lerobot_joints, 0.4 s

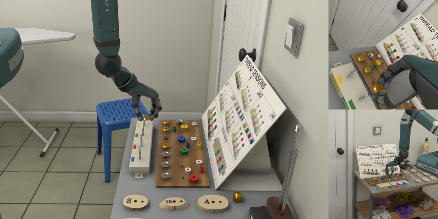R joints -7 55 126 -38 0, 500 71 107, 1 0 -100, 99 13 1, 19, tips 15 29 124, 21 64 125, 4 62 125. Torso joints 819. Camera 329 -836 615, 22 86 -46, 97 -25 0
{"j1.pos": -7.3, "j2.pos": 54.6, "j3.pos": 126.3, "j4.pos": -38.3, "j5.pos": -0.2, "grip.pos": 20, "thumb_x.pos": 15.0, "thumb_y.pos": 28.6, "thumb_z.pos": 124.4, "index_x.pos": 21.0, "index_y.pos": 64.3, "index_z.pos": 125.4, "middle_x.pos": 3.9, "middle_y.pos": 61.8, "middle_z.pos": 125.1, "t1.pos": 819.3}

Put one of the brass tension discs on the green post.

{"j1.pos": -7.8, "j2.pos": 54.4, "j3.pos": 128.2, "j4.pos": -39.8, "j5.pos": 0.2, "grip.pos": 5, "thumb_x.pos": 16.1, "thumb_y.pos": 33.1, "thumb_z.pos": 123.5, "index_x.pos": 20.4, "index_y.pos": 59.7, "index_z.pos": 124.3, "middle_x.pos": 4.0, "middle_y.pos": 59.8, "middle_z.pos": 124.7, "t1.pos": 819.4}
